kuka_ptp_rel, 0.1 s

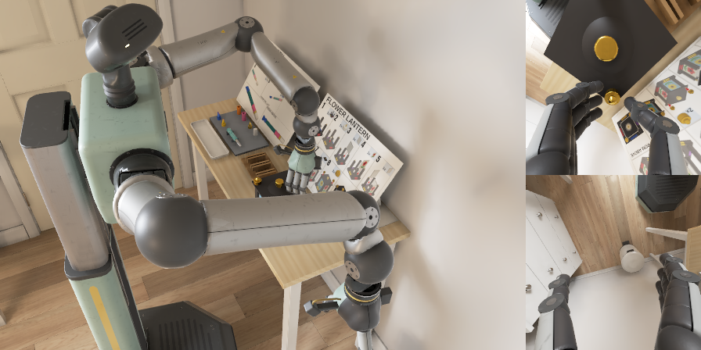R joints -5 127 -3 105 -70 33 22, 413 -531 354, 0 0 -100, 0 100 0, 126, tips 0 -75 145, 23 74 147, 0 74 147, -23 74 147. L joints 99 21 -110 98 -71 7 33, 516 81 160, -1 -1 -100, 68 73 -2, 31, tips 0 25 145, 23 -23 146, 0 -24 146, -23 -23 146. Torso joints 759. Base. Camera 135 -968 1209, 18 72 -67, 97 -24 0

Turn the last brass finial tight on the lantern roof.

R: PTP_REL {A1 -0.09, A2 -0.10, A3 -0.02, A4 0.04, A5 0.09, A6 -0.15, A7 0.06}
L: PTP_REL {A1 -0.68, A2 0.29, A3 0.68, A4 0.11, A5 -0.40, A6 -0.87, A7 12.64}
L: GRIP(31.1)
SET_torso({t1 1.2})
